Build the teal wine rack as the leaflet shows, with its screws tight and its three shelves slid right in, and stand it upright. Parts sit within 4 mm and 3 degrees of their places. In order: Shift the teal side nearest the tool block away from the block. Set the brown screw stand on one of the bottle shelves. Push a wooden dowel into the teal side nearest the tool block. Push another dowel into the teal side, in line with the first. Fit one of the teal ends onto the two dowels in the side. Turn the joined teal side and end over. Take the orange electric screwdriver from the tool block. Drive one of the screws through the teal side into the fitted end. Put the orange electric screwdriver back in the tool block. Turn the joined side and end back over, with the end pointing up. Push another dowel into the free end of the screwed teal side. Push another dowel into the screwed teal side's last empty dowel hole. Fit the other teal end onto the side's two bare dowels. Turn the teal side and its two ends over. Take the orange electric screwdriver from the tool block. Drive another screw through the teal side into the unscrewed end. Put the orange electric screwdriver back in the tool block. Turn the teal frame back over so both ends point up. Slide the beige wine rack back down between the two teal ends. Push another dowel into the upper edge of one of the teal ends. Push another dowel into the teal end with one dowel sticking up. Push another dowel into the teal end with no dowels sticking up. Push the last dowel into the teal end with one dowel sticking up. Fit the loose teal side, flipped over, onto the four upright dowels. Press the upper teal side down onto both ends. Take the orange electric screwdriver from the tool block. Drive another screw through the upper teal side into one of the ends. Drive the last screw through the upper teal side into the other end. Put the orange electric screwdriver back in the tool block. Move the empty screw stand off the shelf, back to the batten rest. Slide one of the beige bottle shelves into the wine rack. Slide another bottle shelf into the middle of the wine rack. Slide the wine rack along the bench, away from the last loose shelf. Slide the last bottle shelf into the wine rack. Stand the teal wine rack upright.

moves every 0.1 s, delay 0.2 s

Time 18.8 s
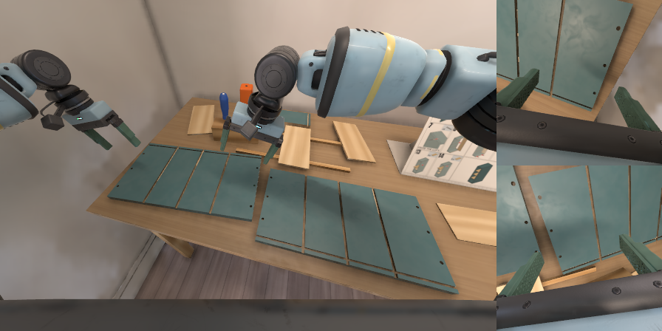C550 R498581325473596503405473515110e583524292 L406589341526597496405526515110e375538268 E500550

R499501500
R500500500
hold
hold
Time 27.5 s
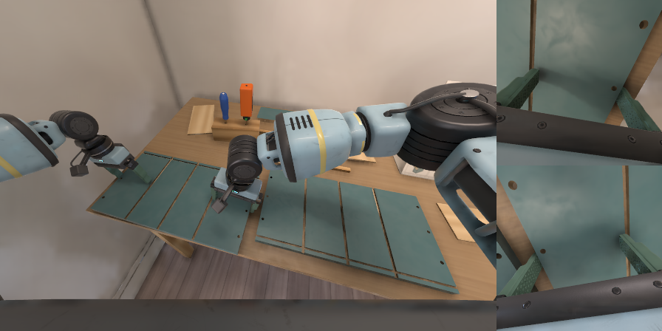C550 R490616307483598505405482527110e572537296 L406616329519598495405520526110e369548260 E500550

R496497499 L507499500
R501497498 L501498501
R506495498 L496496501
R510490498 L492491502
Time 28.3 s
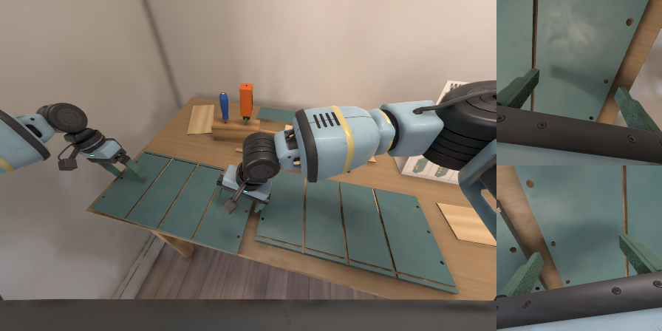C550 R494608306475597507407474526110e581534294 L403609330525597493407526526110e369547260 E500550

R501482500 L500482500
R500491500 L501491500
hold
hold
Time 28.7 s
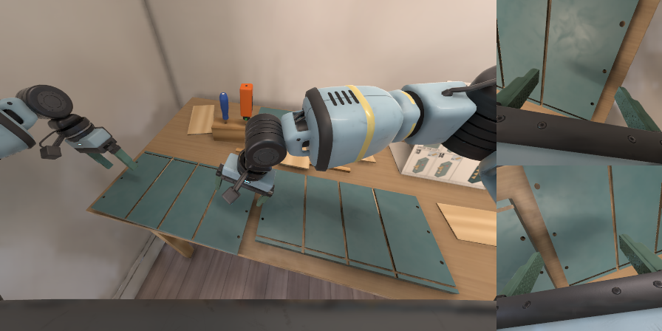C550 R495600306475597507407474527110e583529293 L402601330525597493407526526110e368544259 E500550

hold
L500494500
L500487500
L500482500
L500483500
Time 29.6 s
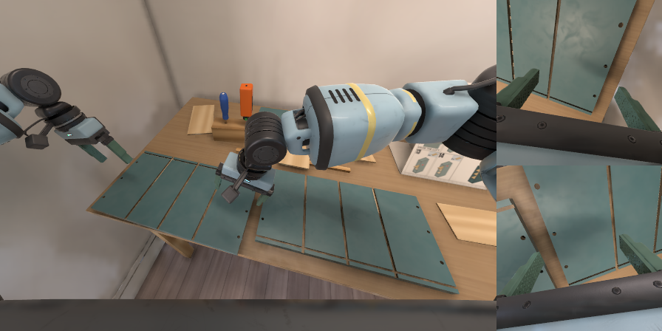C550 R495600306475597507407474526110e583529293 L402594330525597493407526526110e368542259 E500550

B503498501
B511493503
B518488505
B517488506
L501500502
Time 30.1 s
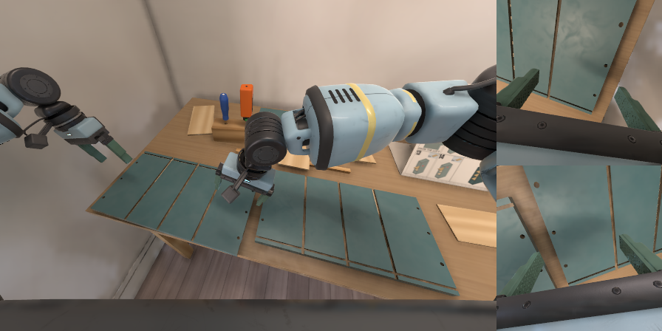C550 R495600306475597508407474526110e584530295 L403594330525597494407526526110e369542261 E500550

hold
hold
L499500499
hold
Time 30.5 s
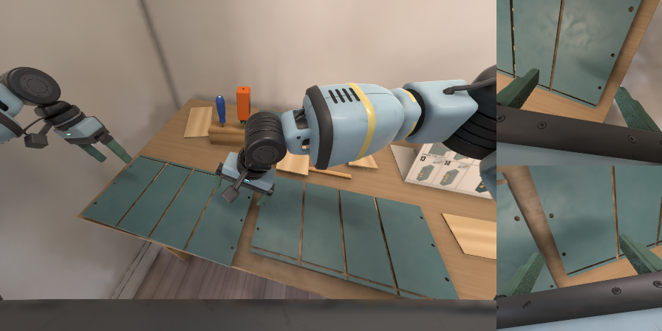C550 R495600306475597507407474526110e583530294 L402594330525597493407526526110e369542259 E500550

hold
hold
hold
hold
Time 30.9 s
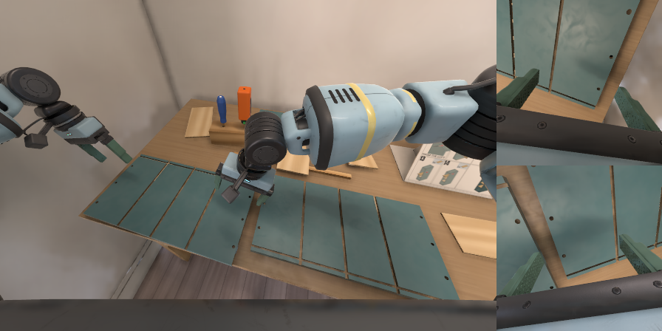C550 R495600306475597507407474526110e583529293 L402594330525597493407526526110e368542259 E500550

R500499500500500500490
R500493500
R500484500500500500487
R500470500
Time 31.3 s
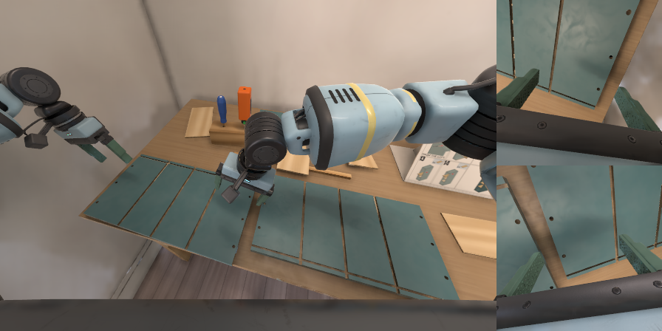C550 R495600306475597507407474527100e583529293 L402594330525597493407526526110e368542259 E500550

R502459500
R511461496500498499500e513479492
R523471492501495499500e522482489
R536484488501493498500e534490486
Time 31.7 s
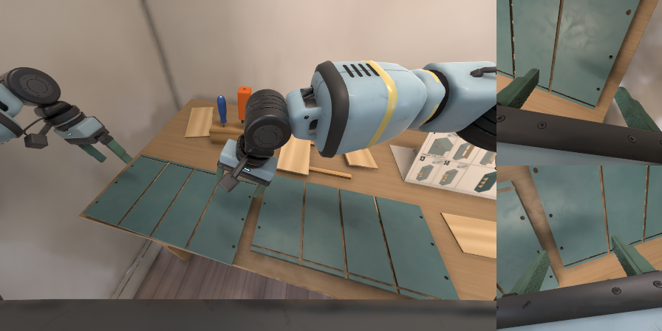C550 R495586306475597507407474526090e586522291 L402594330525597493407526526110e368542259 E500550

R545494485501491498500e541498483
R550499484501490497500e546501479
R551500483501490497500
R551500482501490497500
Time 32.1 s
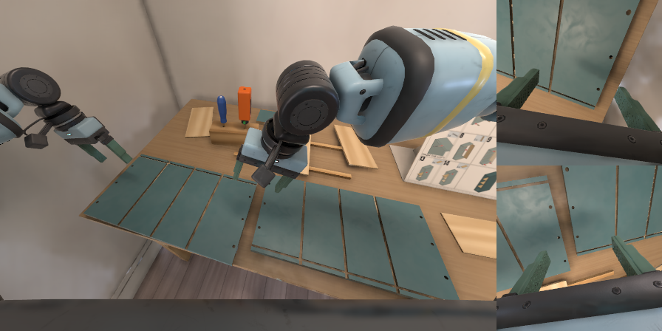C550 R512580300477597507404476515090e603519283 L402594330525597493407526526110e368542259 E500550

R551500483502490497500
R551501483502490497500e544507464
R551501483501490497500e542507460
R551500483501490497500
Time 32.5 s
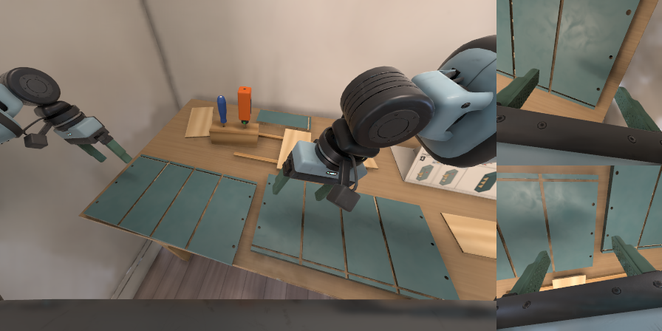C550 R534580293480598506402480500090e622522270 L402594330525597493407526526110e368542259 E500550

R551500483501490497500
R552500483501490497500
R552500483500490497500
R551500483500490497500
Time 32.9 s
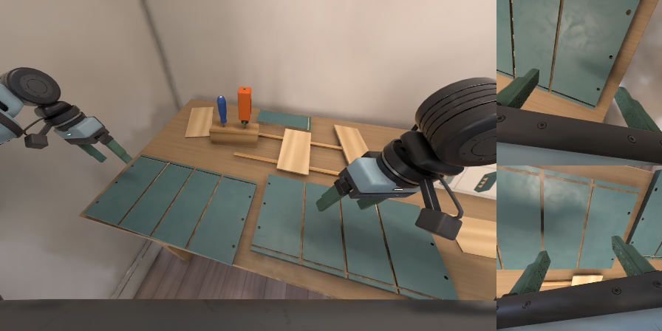C550 R555580285482598505403483485090e638529250 L402594330525597493407526526110e368542259 E500550

R551501483501490497500
R552501483501490497500
R552500483501490497500
R552500483501490497500
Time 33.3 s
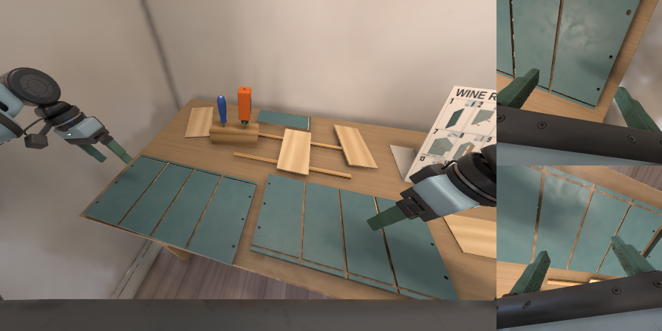C550 R577580277485599504405487470090e647537225 L402594330525597493407526526110e368542259 E500550

R552500483500490496500e500521452
R552500484500490496500e497521458
R552500484500490497500e495516459
R552500483500490497500e493507462
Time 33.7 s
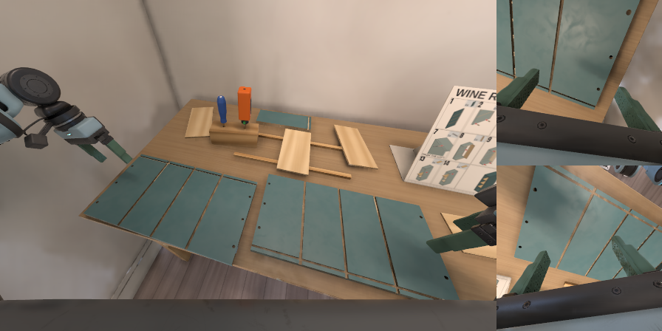C550 R597580271488599504410491458090e647544208 L402594330525597493407526526110e368542259 E500550

R552501483500490497500e492501465
R553500483500490497500e492493467
R553500484500490497500e492485469 Le500500501
R553500483500490497500e491481473
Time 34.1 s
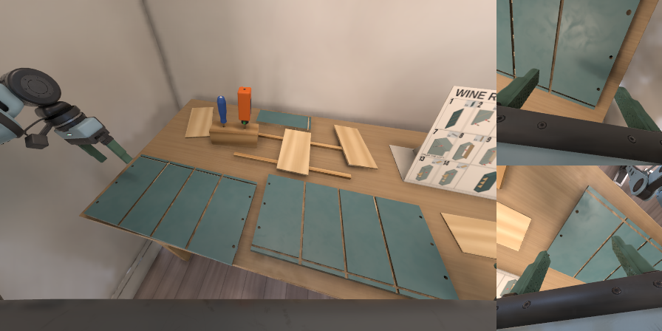C550 R621581263491600502418494443090e644548188 L402594330525597493407526526110e368542259 E500550

R553499483500490497500e492480479
R553499483500490497500e493483483
R553500484500490497500e495491488
R552501484500490497500e497498494
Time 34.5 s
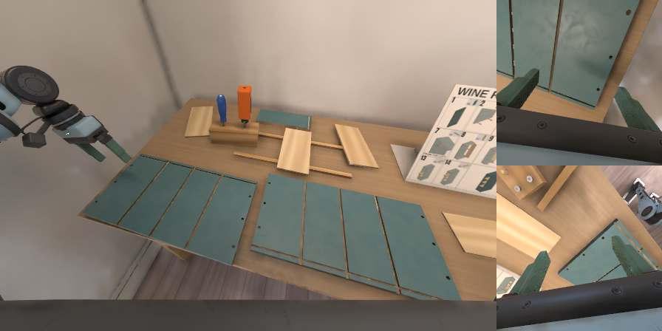C550 R643580255494600501428496431090e640539178 L402593330525597494407526526110e368542259 E500550

R552500483500491497500e499500498
R552500483499490497500e500499500
R551501484499490497500e502499504
R545508486500491497500
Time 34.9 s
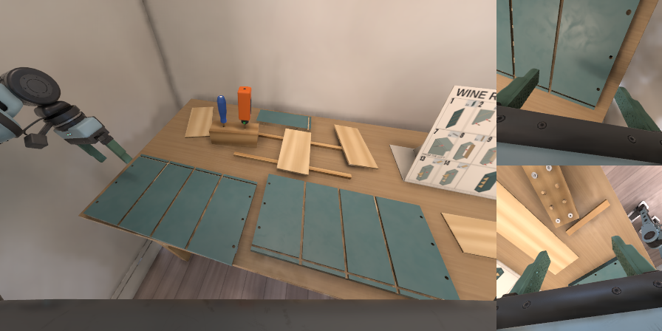C550 R665580247497600501438499421090e639539177 L402594330525597493407526526110e368542259 E500550

R536517489500493498500
R523530493
R511538498500499499500
R503534499e499507498
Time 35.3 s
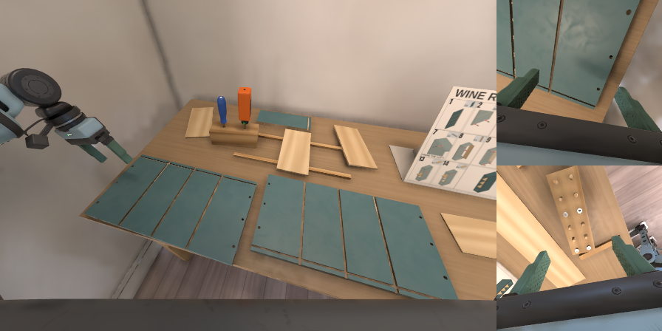C550 R682585242499600500448500414090e640539178 L402594330525597493407526526110e368542259 E500550

R500522499500500499500
R500510500
hold
hold
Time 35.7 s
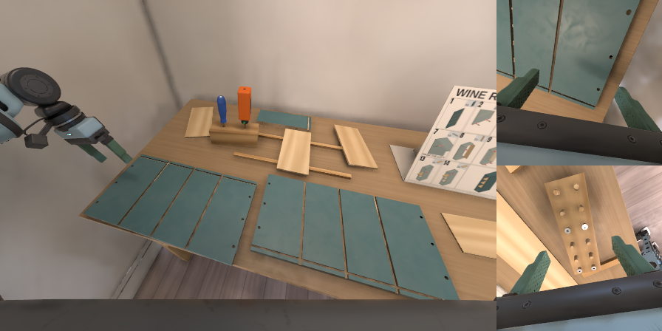C550 R684597241500600500449500414090e640541178 L402594330525597493407526526110e368542259 E500550

hold
R500504501
R500509501
R501516500
R501522500
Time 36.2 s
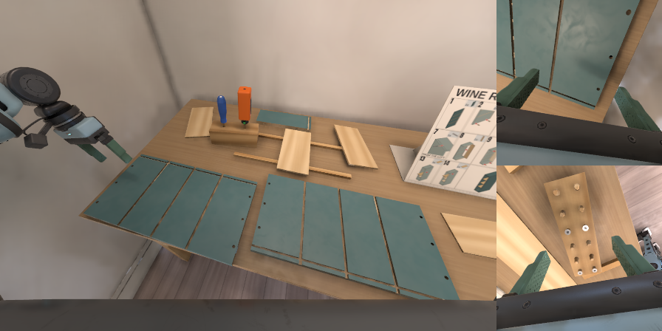C550 R684599241500600500449500414090e640541178 L402594330525597493407526526110e368542259 E500550

R501524500
R500523500500499500500
R500522500e501507502
R500520500e500506501
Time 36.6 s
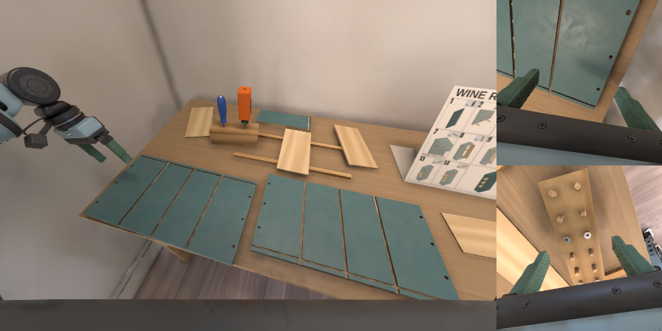C550 R684608241500600500449500414090e641542179 L402594330525597493407526526110e368542259 E500550

R500515501
R500510500
R500504500
hold
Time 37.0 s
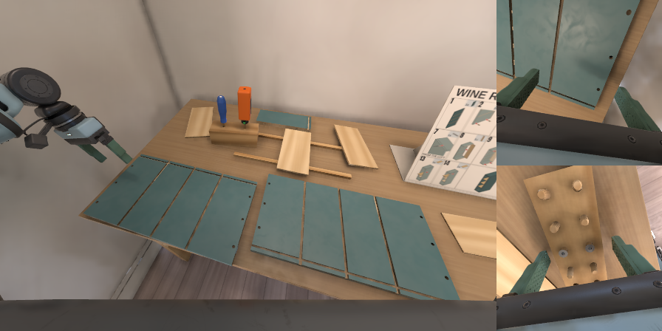C550 R684615241500600500450500414090e641543180 L402594330525597493407526526110e368542259 E500550

hold
hold
R500500500500500500460
R500500500500500500460
R500500500500500500461
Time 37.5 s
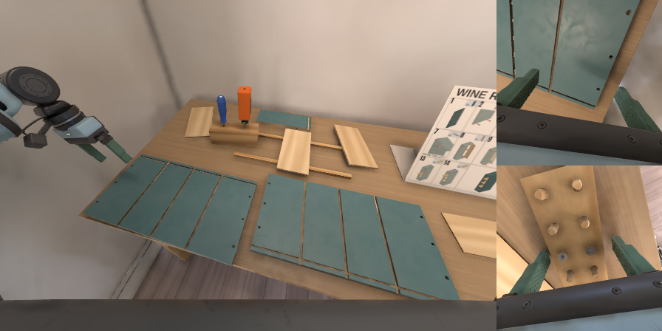C550 R684616241500600500449500414090e641543180 L402594330525597493407526526110e368542259 E500550

hold
hold
hold
hold
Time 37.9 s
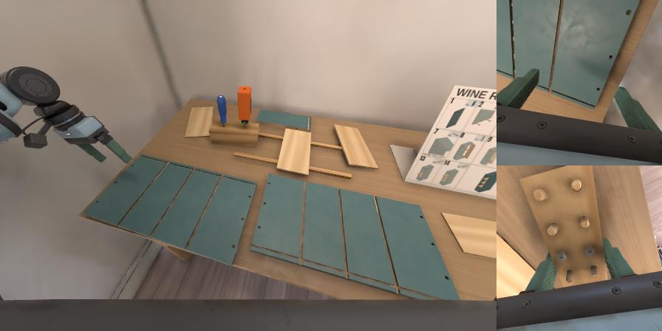C550 R684616241500600500449500414060e641543180 L402594330525597493407526526110e368542259 E500550

hold
R500495500
R500489500
R500479500
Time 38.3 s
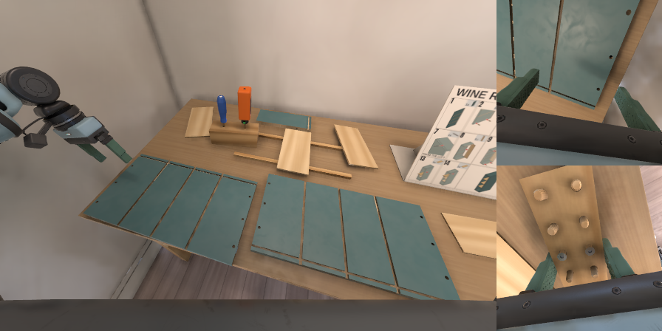C550 R684615241500600500449500414060e641543180 L402594330525597493407526526110e368542259 E500550

R500471501
R499465501500501500500
R496465504e499497498
R488471511500503500500e500500500
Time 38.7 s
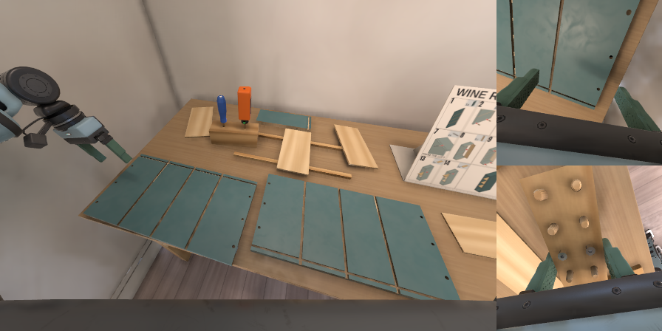C550 R684604241500600500449500414060e640541179 L402593330525597493407526526110e368542259 E500550

R479480520500506500500
R469489528500508500500
R462497533500510500500
R460499535500511500500
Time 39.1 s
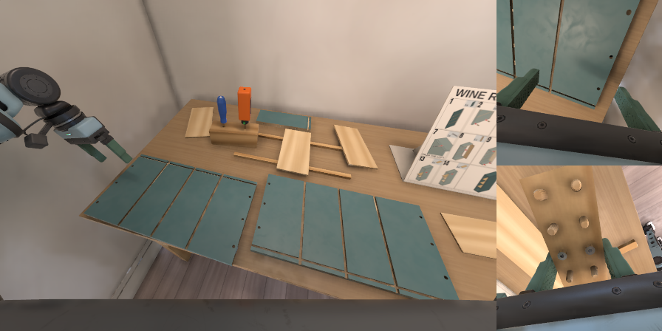C550 R676596249500600500442500418060e641541180 L402594330525597493407526526110e368542259 E500550

R461499536500511501500e508502522
R461499535500510501500e508504525
R461499536500510500500
R460499535500511500500
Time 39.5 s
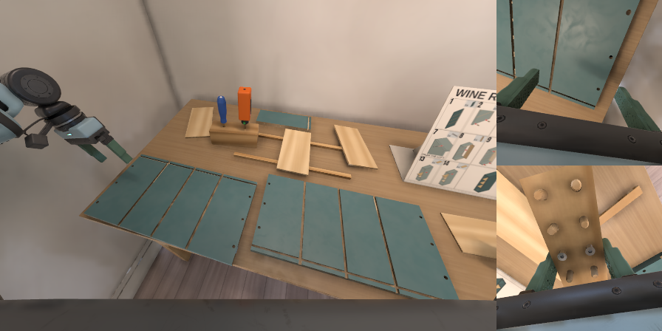C550 R659596264500600500430500429060e644541189 L402594330525597493407526526110e368542259 E500550

R460499535501511501500
R461499535501511501500
R461499535500511500500
R461499536500511500500
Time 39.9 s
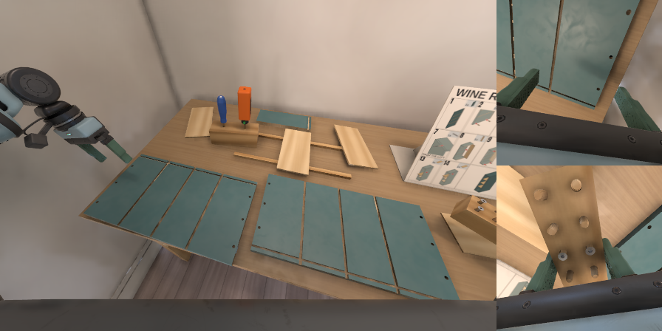C550 R642596280500600500419500441060e647541203 L402594330525597493407526526110e368542259 E500550

R460499536500510500500
R460499535500510500500
R461499535501511500500
R461499535501511500500
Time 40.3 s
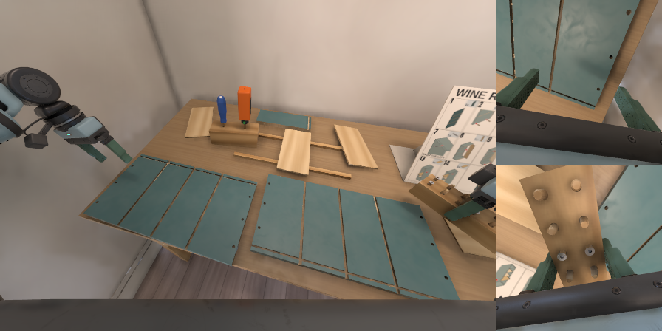C550 R625596295500600499411500455060e647541222 L402594330525597493407526526110e368542259 E500550

R461499535500511501500e489500546
R461499535500511500500e486497546
R461499535500511500500
R460499535500510500500
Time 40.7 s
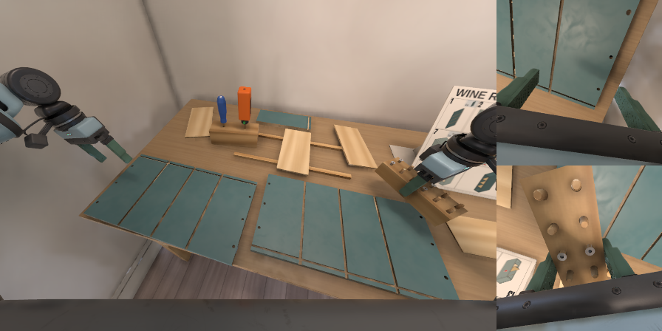C550 R608596310500600500405500470060e642542242 L402594330525597493407526526110e368542259 E500550

R460499535501510500500
R461499535501511500500
R461499535500511500500
R461499535500510500500e467498540
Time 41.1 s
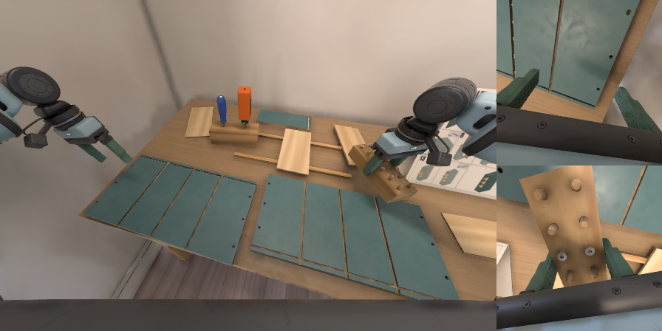C550 R591596326500600500401500486060e632542261 L402594330525597493407526526110e368542259 E500550

R461499535501510500500e466497536
R461498535501511500500e463499534
R461499535501511500500e459500533
R461499535501510500500e456499531
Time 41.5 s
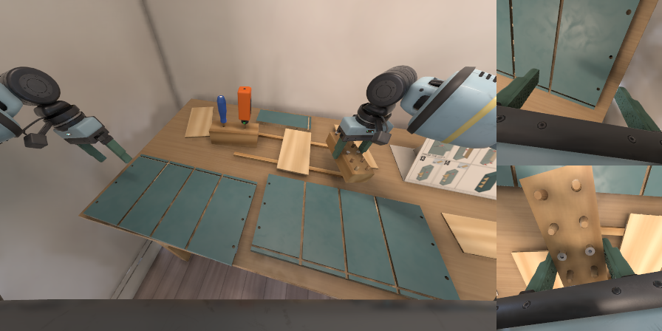C550 R575595341500600499400500502060e617542277 L402594330525597493407526526110e368542259 E500550

R461499535501510500500e453499528
R461499535501511500500e448500526
R463501534501510500500e445500523
R470510527501508500500
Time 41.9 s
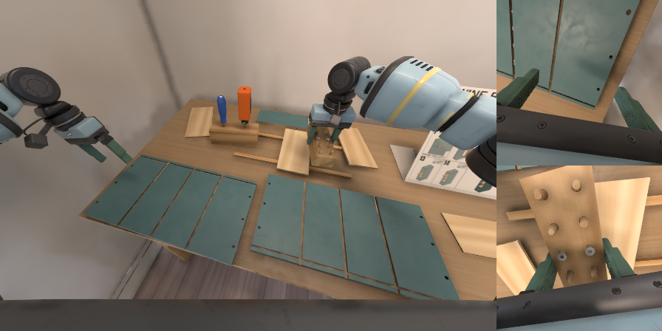C550 R558596356500600499402500518060e596542290 L402594330525597493407526526110e368542259 E500550

R479517520501506500500
R490518511
R497516504
R501509501
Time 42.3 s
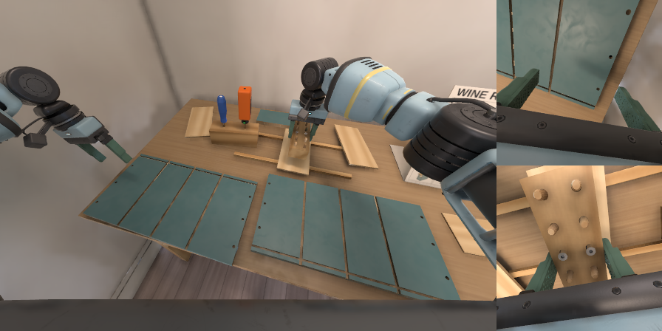C550 R548601365500600500404500527060e580545295 L402593330525597493407526526110e368542259 E500550

R501502500500500500500
hold
hold
R500505500
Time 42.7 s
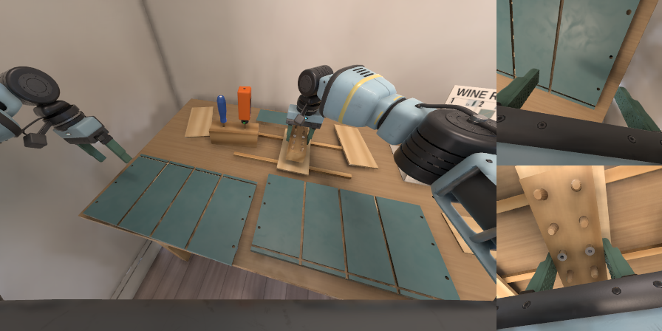C550 R548604365500600500404500527060e579546295 L402593330525597493407526526110e368542259 E500550

R500511500
R500514499
R500513500
R500510500
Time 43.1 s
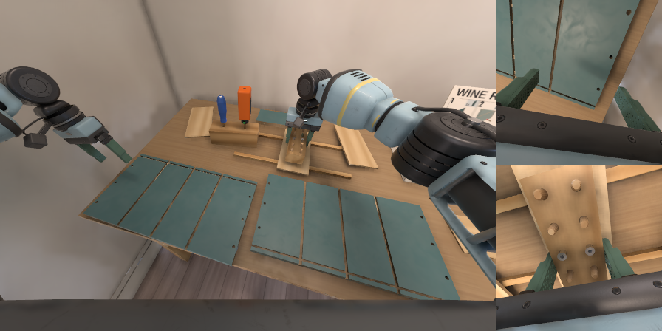C550 R548608365500600500404500527060e579548294 L402594330525597493407526526110e368542259 E500550

R500505500
R500503500
hold
hold
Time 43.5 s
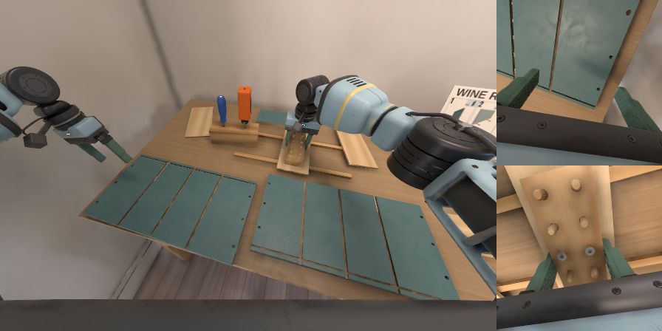C550 R548611365500600500404500527060e578550295 L402593330525597493407526526110e368542259 E500550

R500499500
hold
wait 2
R500501500500500500520
R500502500
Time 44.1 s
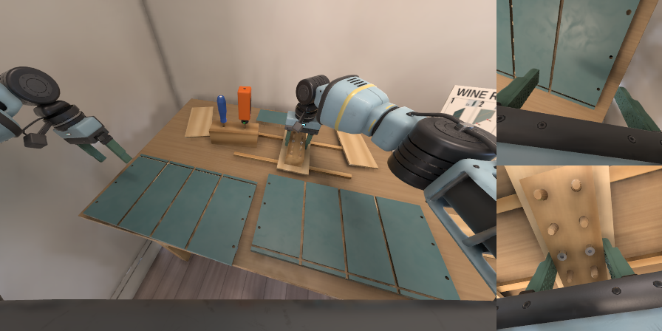C550 R548610365500600500404500527060e578550295 L402594330525597493407526526110e368542259 E500550

R500503500
hold
hold
hold
